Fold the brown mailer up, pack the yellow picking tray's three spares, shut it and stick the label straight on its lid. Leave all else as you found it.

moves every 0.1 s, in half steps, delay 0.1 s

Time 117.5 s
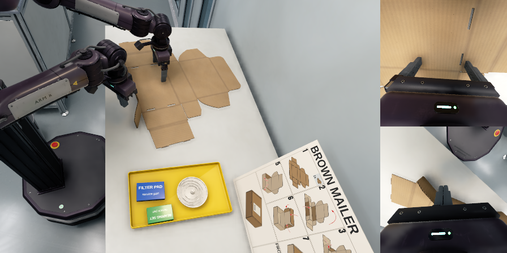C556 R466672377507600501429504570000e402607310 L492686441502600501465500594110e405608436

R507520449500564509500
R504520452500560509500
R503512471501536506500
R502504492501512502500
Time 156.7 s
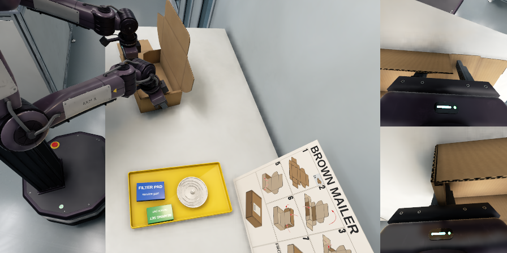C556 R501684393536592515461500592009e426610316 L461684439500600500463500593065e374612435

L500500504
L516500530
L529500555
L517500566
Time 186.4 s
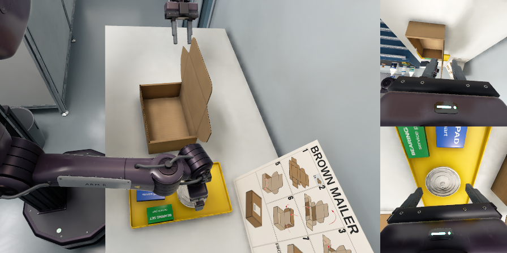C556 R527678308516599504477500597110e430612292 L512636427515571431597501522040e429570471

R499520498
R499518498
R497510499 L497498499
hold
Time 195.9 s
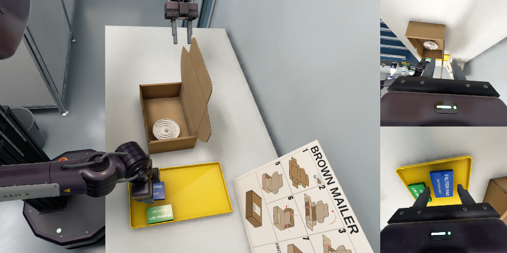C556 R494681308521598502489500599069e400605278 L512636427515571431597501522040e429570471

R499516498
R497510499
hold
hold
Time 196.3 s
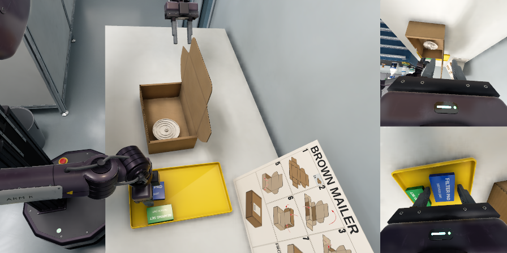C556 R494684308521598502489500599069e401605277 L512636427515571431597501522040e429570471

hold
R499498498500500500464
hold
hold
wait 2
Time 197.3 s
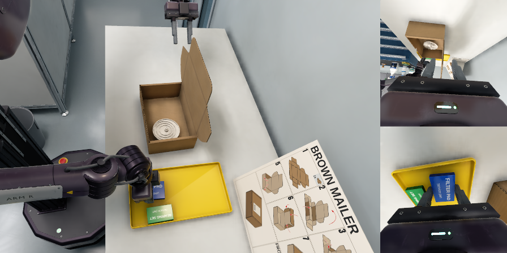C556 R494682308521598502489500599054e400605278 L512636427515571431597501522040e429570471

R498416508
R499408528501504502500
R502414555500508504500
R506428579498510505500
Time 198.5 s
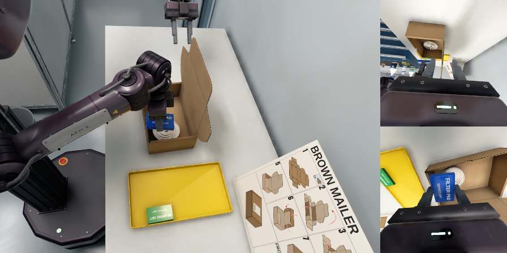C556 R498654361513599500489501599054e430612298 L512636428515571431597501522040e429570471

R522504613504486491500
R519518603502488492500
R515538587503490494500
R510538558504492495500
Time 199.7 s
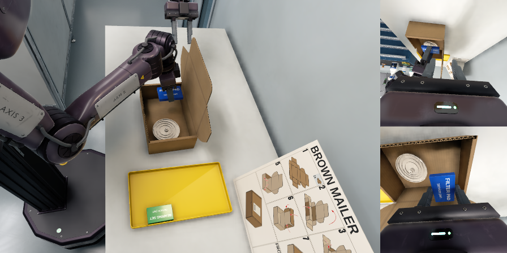C556 R504665390520598504477500597054e446609310 L512636428515571431597501522040e429570471

R498570496e518494504
R498562496
R498548496
R497532499
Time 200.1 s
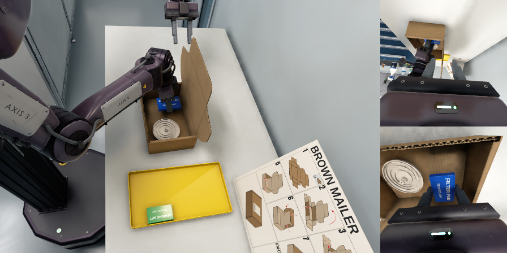C556 R504680390520598504477501597054e449608310 L512636428515571431597501522040e429570471

R499522498
R498514496
hold
hold
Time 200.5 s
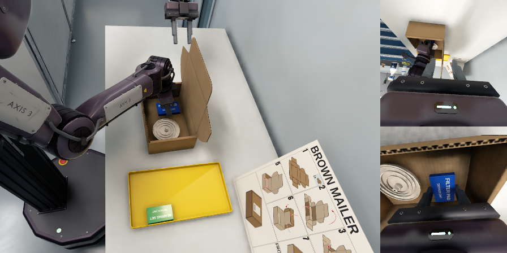C556 R504684390520598505477500597054e449607311 L512636428515571431597501522040e429570471

R497500499500500500514
hold
hold
hold
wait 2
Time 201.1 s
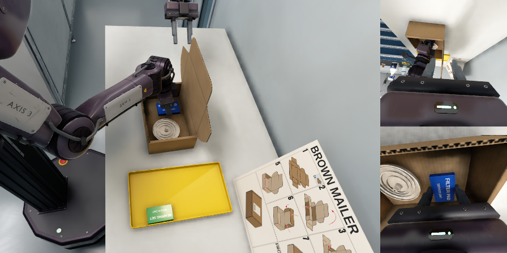C556 R504685390520598504477500597067e449607311 L512636428515571431597501522040e429570471

hold
hold
R498480496
R498448496
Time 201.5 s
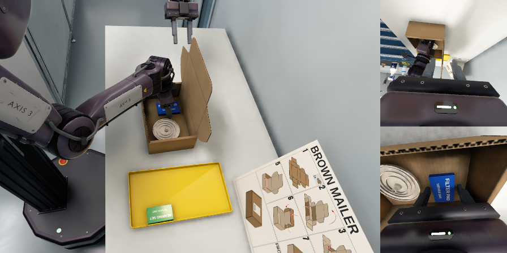C556 R504683390520598505477500597068e449607311 L512636428515571431597501522040e429570471

R498416496
R498396496
R497398477500510500500
R495416439500528500500
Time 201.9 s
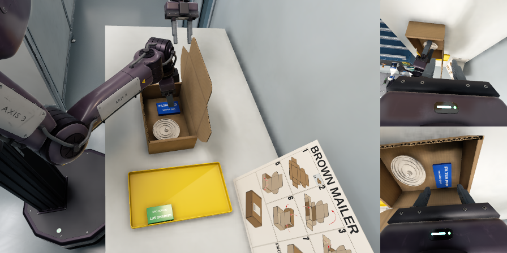C556 R504662388521598505480500598068e445609308 L512636428515571431597501522040e429570471

R494440404500542500500
R492468382500554500500
R489488370498560501500
R489496368498560501500
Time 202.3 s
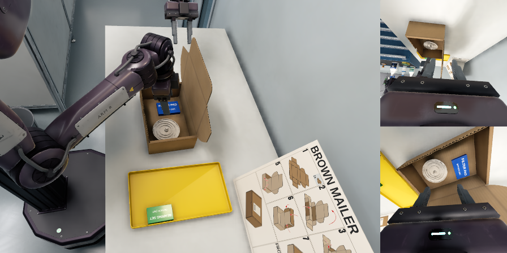C556 R502653365521598497518499598068e437611294 L512636427515571431597501522040e429570471

R489500370498560501500
R490504371497560499500
R492508370497562499500
R495514371499560498500
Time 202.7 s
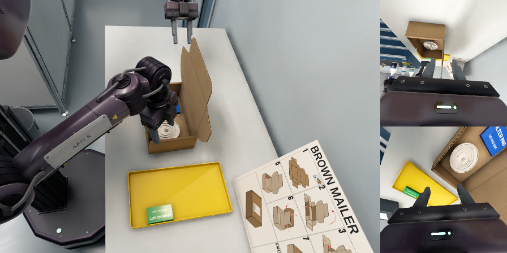C556 R501654336517598487560500580068e427610279 L512636428515571431597501522040e429570471

R500522373496558497500
R507534376494558497500
R509538377494558497500
R506532375491558496500
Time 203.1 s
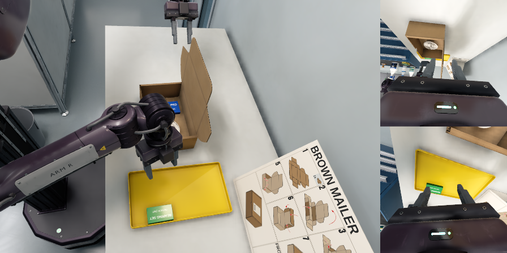C556 R502661309511597478589500546068e419608273 L512636427515571431597501522040e429570471

R502542393491550496500
R498570424494534497500
R497568456496518500500
R498534483497506499500
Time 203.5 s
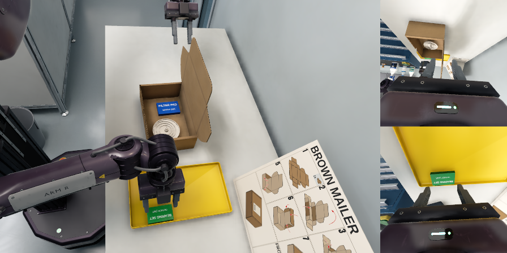C556 R502673291505595471598500519068e417607272 L512636427515571431597501522040e429570471

hold
R496498502500500500500
hold
hold
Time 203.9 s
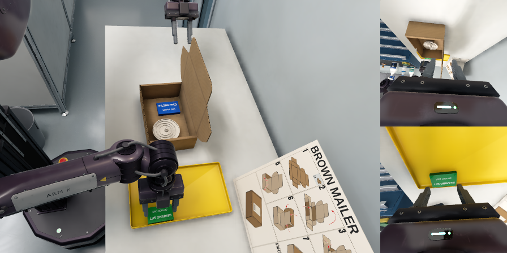C556 R502674291505595470598500518068e417607272 L512636427515571431597501522040e429570471

R499500498500500500524
hold
hold
hold
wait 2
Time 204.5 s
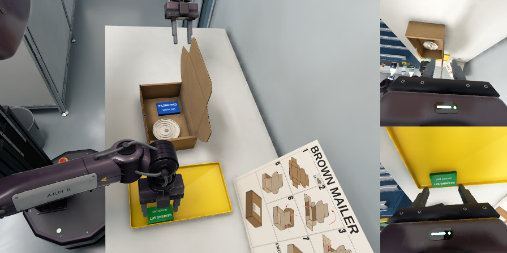C556 R502674291505595470598500518089e418607272 L512636427515571431597501522040e429570471

hold
hold
R498510501
R498528501500498500500
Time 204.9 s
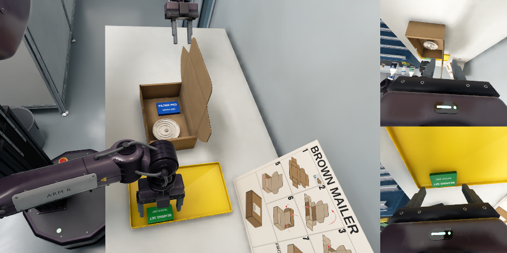C556 R502675291505595470598500518092e418607273 L512636427515571431597501522040e429570471

R498534501
R498528501
R498520501
R497518499
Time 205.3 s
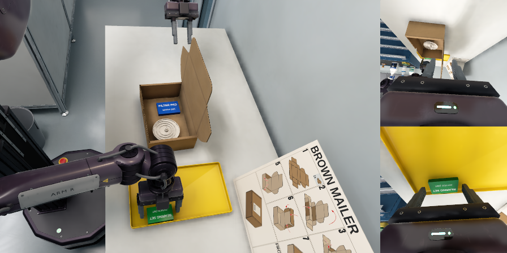C556 R502682292505595470598500519092e418608275 L512636427515571431597501522040e429570471

R499514498
hold
hold
hold
R496500497500500500461
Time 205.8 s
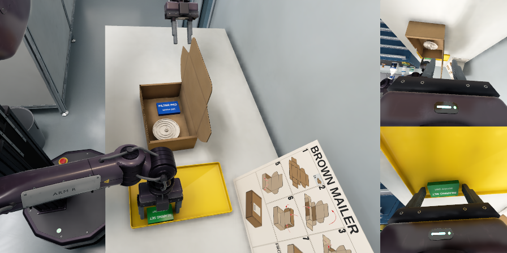C556 R503684292505595470598500519092e418608275 L512636427515571431597501522040e429570471

hold
hold
hold
hold
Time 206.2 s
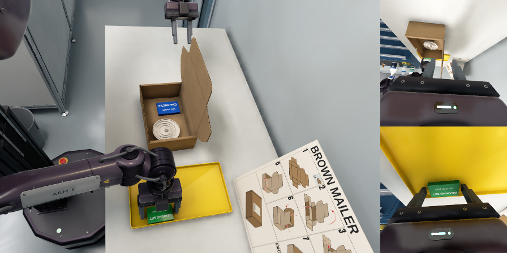C556 R502684291505595470598500519075e418608275 L512636427515571431597501522040e429570471

hold
hold
hold
R499488498
R499466498
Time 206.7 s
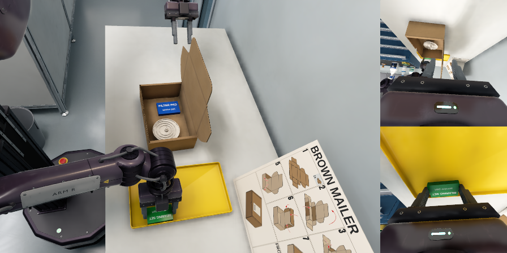C556 R502683291505595470598500519074e418608275 L512636427515571431597501522040e429570471

R499442503502498499500
R498420510502496499500
R502416533503484501500
R504432568504468503500e516502500
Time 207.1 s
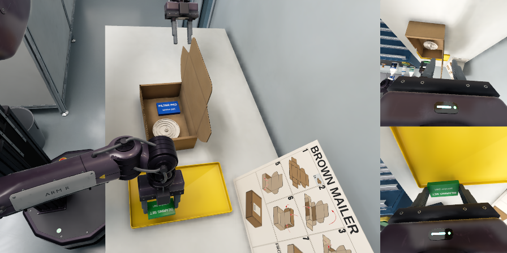C556 R503667295508596472597499525074e418607271 L512636427515571431597501522040e429570471

R508454596506458503500
R509474611508452502500
R508480613506450503500
R505472611506450503500
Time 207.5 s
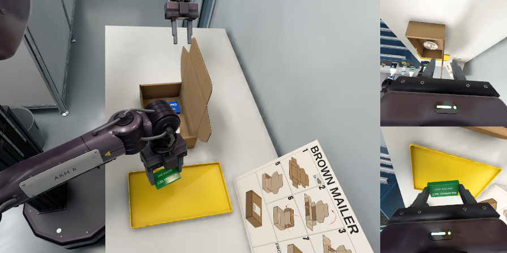C556 R505660318514597480582500557074e424609276 L512636428515571431597501522040e429570471

R502468610505450504500
R498476612501448502500
R496484611499446498500
R497490613500444496500
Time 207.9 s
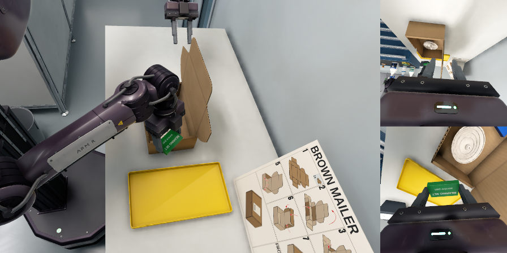C556 R505655344519597487553501585074e433611284 L512636428515571431597501522040e429570471

R497494613500444496500
R497496613500444496500
R498498615502444495500
R497504613502444495500
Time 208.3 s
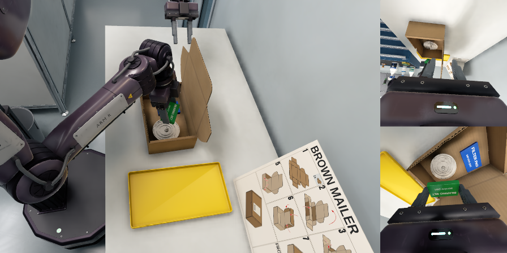C556 R505654370527596496512501599074e443610295 L512636428515571431597501522040e429570471

R496520604502448495500
R497540588502456495500
R497538558503470496500
R498518522502486499500
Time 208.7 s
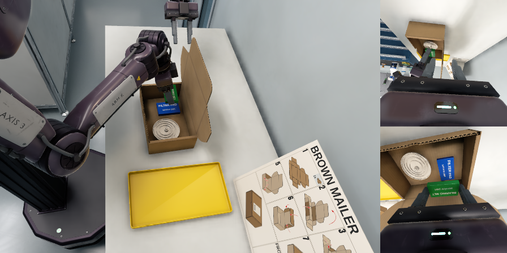C556 R504661390530595505479501598074e449608304 L512636428515571431597501522040e429570471

hold
R497500495
hold
R503520496
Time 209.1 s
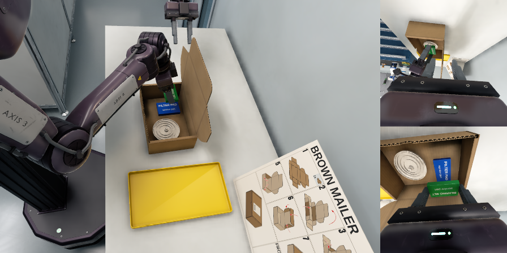C556 R504661390529595506477500597074e449608304 L512636427515571431597501522040e429570471

R510554497
R512574496
R504570495
R498554496
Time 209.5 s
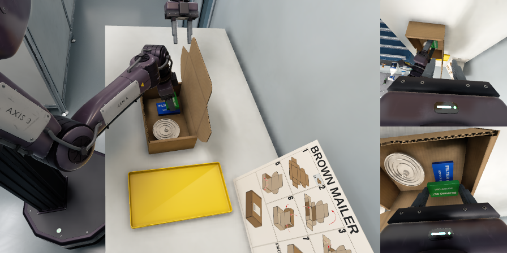C556 R506676390529595506477501597074e451607305 L512636428515571431597501522040e429570471

R498534496e511494508
R498518496
R498506496
hold
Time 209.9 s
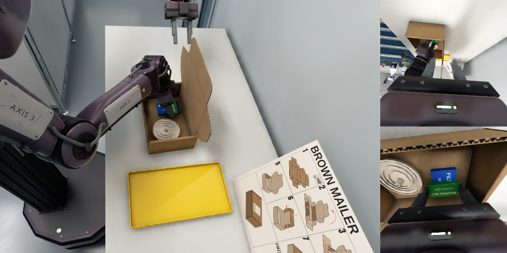C556 R506681390530595506477500597074e452607306 L512636428515571431597501522040e429570471

hold
R499500498500500500510
R499500498500500500507
hold
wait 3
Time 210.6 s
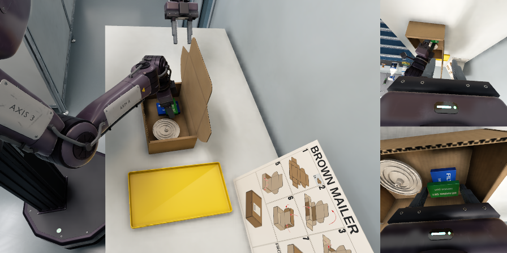C556 R506681390529595506477501597081e452607306 L512636428515571431597501522040e429570471

R498492496
R495464496
R493434495
R486412491502498499500
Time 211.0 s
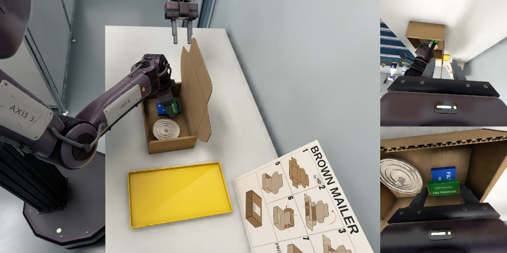C556 R506678390530595506477501597081e452607305 L512636428515571431597501522040e429570471

R484406479503492494500
R496434441510474481500
R508470405517456468500
R514486386517446464500e497454320
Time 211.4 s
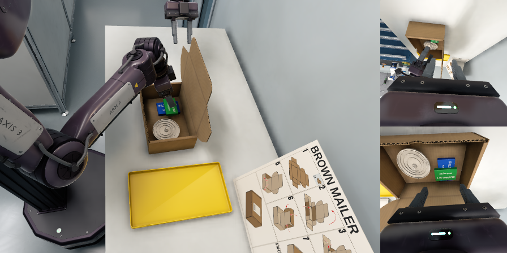C556 R504659381538591517464498593081e448607283 L512636428515570431597501522040e429570471

R516486385516442466500e496430330
R516482390514440470500e498412352
R518476393506440474500e502402376
R523472395500438482500e512398403
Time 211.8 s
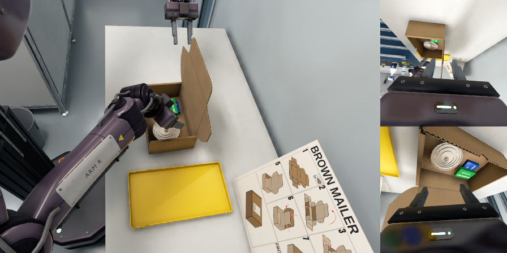C556 R508656359545579542431501572081e448594255 L512636427515571431598501522040e429570471

R531468397493436488500
R542462405492434493500
R552458418491432500500
R562454447499436507500
